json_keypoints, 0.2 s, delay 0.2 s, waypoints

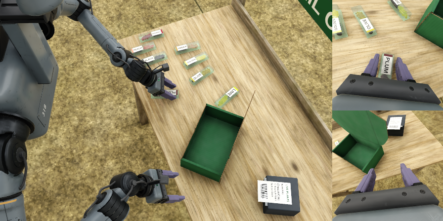R 465 -216 161, 72 17 -67, 24 -97 0, 70. L 452 235 27, 67 0 -74, -1 -100 0, 47. Base. Camera 454 -551 1289, -2 48 -88, 100 0 -2
{"right": {"points": [377.8, -237.1, 241.0, 454.0, -172.4, 160.8, 475.2, -259.9, 160.9]}, "left": {"points": [371.6, 234.8, 115.8, 451.7, 201.2, 26.5, 452.1, 268.0, 26.7]}, "base": [0.0, 0.0, 0.000]}

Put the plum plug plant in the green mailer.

{"right": {"points": [377.8, -237.0, 241.2, 453.8, -172.7, 160.4, 475.4, -260.1, 161.3]}, "left": {"points": [371.5, 235.7, 111.7, 451.4, 204.2, 22.6, 452.3, 265.0, 22.7]}, "base": [-0.2, 0.2, 0.000]}
